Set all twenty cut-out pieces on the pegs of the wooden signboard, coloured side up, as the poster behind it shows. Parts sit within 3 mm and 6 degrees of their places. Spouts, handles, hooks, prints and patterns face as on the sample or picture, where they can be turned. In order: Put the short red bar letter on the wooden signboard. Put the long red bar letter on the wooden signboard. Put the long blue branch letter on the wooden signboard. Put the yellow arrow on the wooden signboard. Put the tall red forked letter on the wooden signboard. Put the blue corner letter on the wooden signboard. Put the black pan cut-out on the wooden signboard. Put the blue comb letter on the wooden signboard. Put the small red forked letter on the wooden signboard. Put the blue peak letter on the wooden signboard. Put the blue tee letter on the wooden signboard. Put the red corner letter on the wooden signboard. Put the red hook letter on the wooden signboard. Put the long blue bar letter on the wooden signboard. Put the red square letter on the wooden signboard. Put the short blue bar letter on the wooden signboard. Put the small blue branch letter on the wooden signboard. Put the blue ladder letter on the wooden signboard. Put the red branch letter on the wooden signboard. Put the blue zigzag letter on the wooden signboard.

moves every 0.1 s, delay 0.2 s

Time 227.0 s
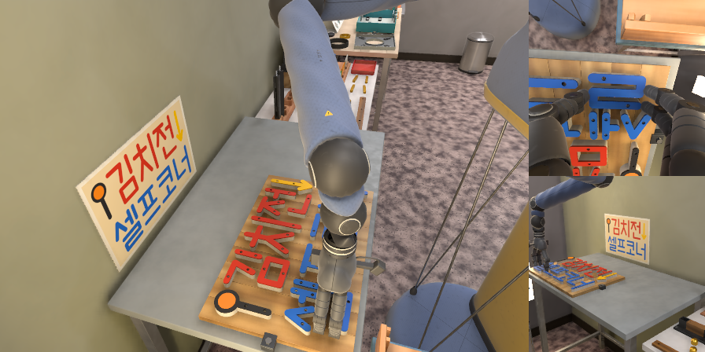C538 R530667354500600496469496405089t500443677i515554678m485554678e518542458

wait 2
Rt500512500i500490500m500490500
Rt500505500i500496500m500496500
Rt500499500i500501500m500501500
Rt500498500i500502500m500502500
Rt500497500i500503500m500503500
Rt500496500i500504500m500504500
Rt500494500i500507500m500506500
Rt500497500i500505500
hold
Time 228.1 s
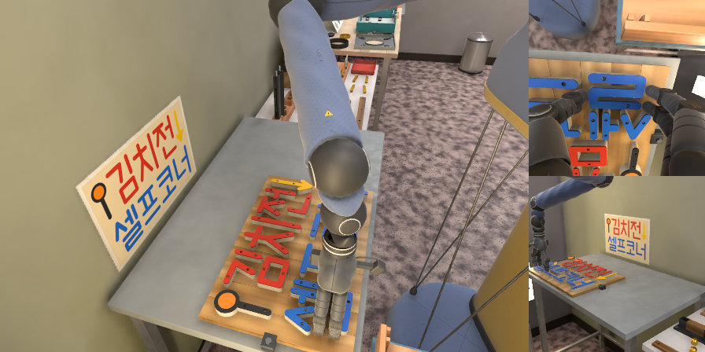C538 R530668354500600496469496405101t500437677i515560678m485560678e518542458

hold
Rm500501500
R501494500
R501488500
R501480499
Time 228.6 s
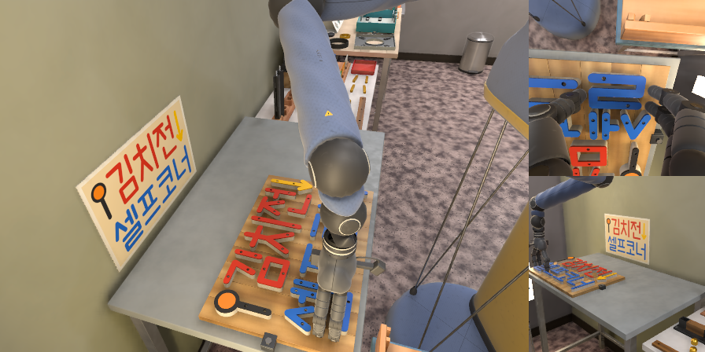C538 R530667355500600496469496405102t500437677i515561678m485562678e518541458

R501474499501499500500
R500466499e497471498
R501460499502500500500e498455493
R501457499e498454493
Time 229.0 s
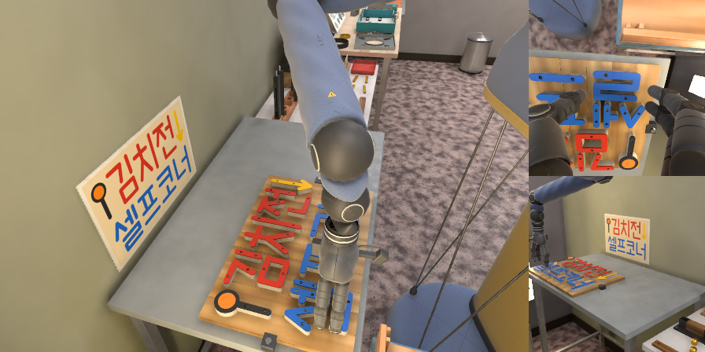C538 R530654355499600496470496405102t500437677i515561678m485562678e517533458

R501458498502500499500e500455494
R502465499502500499500e502458493
R500468498e503463494
R501476499501500499500
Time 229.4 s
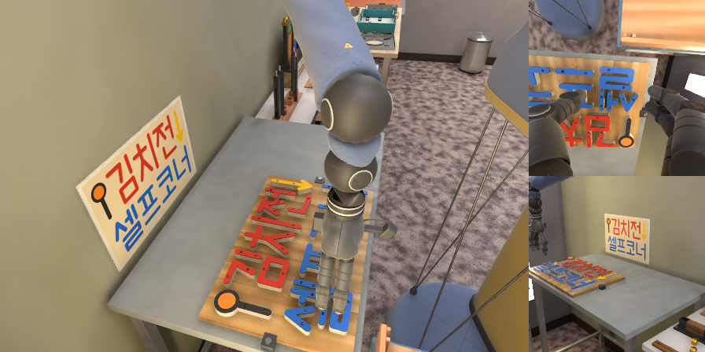C538 R530637355499600499470499405102t500437677i515561678m485562678e518512455

R501481499501500499500
R501490500
hold
hold
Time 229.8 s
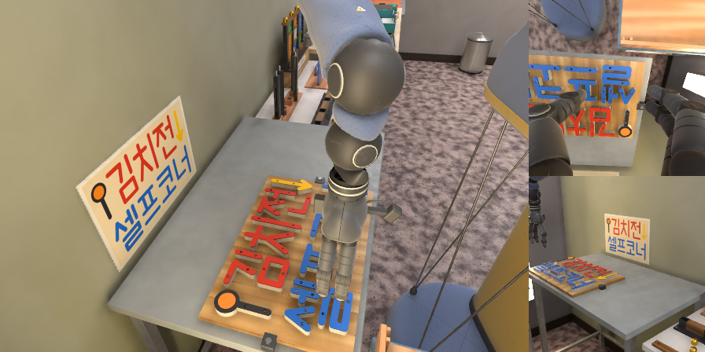C538 R530631355500600500470500405102t500437677i515561678m485562678e518505455

hold
hold
R501499499
hold
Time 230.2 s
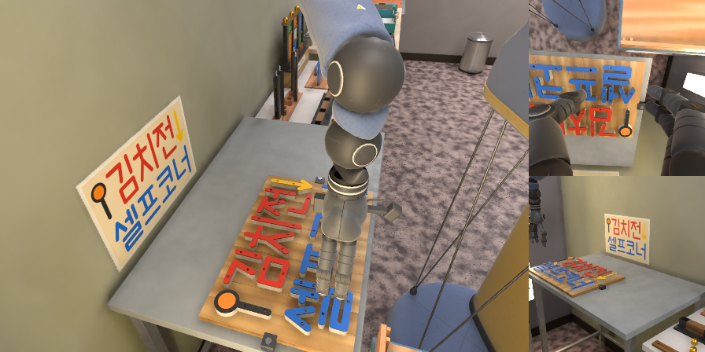C538 R530631355500600500470500405102t500437677i515561678m485562678e518505455

hold
hold
hold
hold
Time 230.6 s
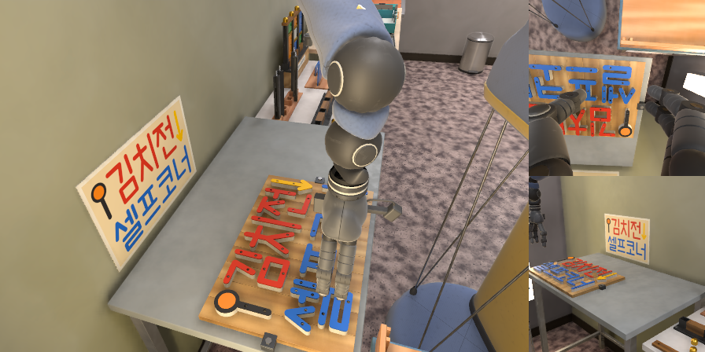C538 R530631354500600500470500405102t500437677i515561678m485562678e518505455

done
